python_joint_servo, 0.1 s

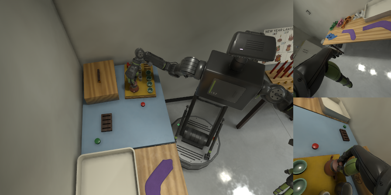R joints -32 17 93 108 70 -98 -50, 55 -588 127, 1 -1 -100, 98 -19 1, 5, tips 14 32 124, 25 53 126, 6 53 124, -11 43 56, -22 42 51. L joints 47 69 -16 117 78 -91 17, 433 337 344, 0 1 -100, -96 29 1, 96, tips 15 12 123, 21 -106 124, 4 -106 125, -13 -107 122, -28 -104 102. Torso joints 461. Base. Camera 800 -146 1236, -50 -22 -84, -41 91 0
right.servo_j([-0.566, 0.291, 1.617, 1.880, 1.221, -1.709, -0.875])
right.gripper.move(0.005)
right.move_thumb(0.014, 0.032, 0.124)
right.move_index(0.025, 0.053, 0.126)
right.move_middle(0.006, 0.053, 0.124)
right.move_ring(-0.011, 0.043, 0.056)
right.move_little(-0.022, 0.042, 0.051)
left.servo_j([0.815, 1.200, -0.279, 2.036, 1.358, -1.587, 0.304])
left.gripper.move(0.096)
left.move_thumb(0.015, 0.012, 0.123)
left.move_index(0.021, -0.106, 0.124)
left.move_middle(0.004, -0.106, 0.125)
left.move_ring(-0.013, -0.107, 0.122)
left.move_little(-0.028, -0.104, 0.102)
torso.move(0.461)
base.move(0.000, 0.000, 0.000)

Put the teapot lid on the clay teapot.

right.servo_j([-0.568, 0.281, 1.612, 1.861, 1.216, -1.697, -0.901])
right.gripper.move(0.000)
right.move_thumb(0.018, 0.046, 0.120)
right.move_index(0.022, 0.043, 0.122)
right.move_middle(0.005, 0.048, 0.122)
right.move_little(-0.021, 0.041, 0.052)
